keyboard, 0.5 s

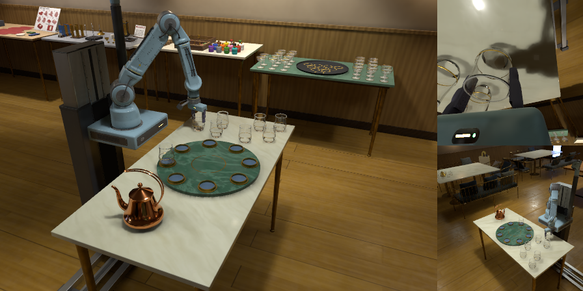R -131 760 1756, 1 100 0, -79 0 62, 62. Base. Camera 827, 0 47 88, 100 0 0

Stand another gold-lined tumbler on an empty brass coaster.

> d2 r31 s29 x10
